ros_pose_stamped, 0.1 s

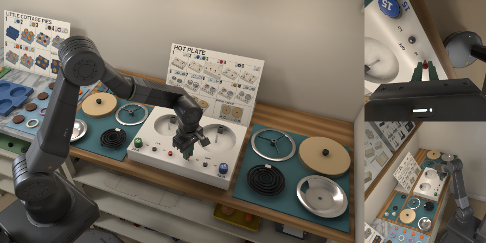R 492 -287 104, 0 0 -100, -99 12 0, 15. Base. Camera -101 -733 1019, 55 44 -71, 62 -79 -1
pose: {position: {x: 0.4919, y: -0.2870, z: 0.1038}, orientation: {x: -0.662, y: 0.749, z: 0.001, w: 0.001}}
gripper: {position: 0.0149}
base: {forward: 0.0000, left: 0.0000, turn_left: 0.000}

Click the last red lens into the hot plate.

pose: {position: {x: 0.4916, y: -0.2871, z: 0.0965}, orientation: {x: -0.662, y: 0.749, z: 0.000, w: 0.001}}
gripper: {position: 0.0000}
base: {forward: 0.0000, left: -0.0001, turn_left: 0.000}
